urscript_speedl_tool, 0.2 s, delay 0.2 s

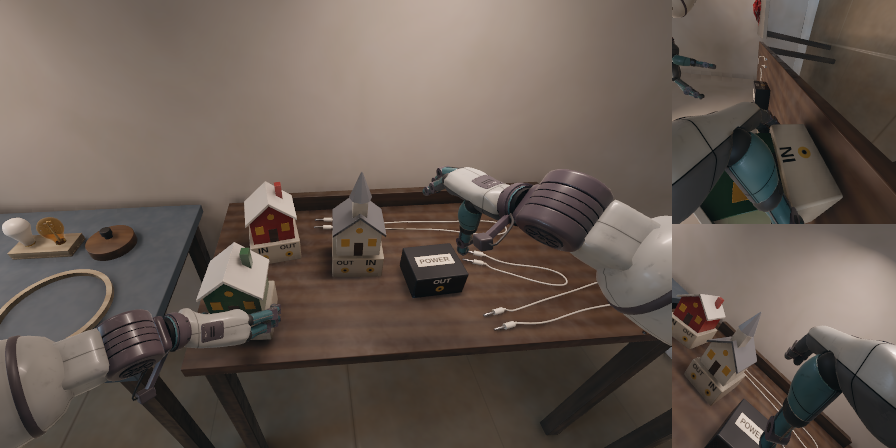R 228 415 514, -4 91 41, -32 -40 86, 119, tips 21 -14 152, 30 130 154, 6 130 154. L -221 637 423, -5 67 74, -100 0 -7, 119, tips 15 20 147, 30 -141 147, 5 -136 150. Base. Camera 701, 0 65 76, 100 0 0

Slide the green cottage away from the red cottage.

speedl(in_tool([0.000, 0.000, 0.000, 0.00, 0.00, 0.00]), a=5) # right
rq_move(0) # right
set_thumb([0.000, 0.000, 0.000]) # right
set_index([0.000, 0.000, 0.000]) # right
set_middle([0.000, 0.000, 0.000]) # right
speedl(in_tool([0.027, 0.057, -0.030, 0.00, 0.00, 0.00]), a=5) # left
rq_move(0) # left
set_thumb([0.000, 0.000, 0.000]) # left
set_index([0.000, 0.000, 0.000]) # left
set_middle([0.000, 0.000, 0.000]) # left
set_base([0.000, 0.000, 0.00])
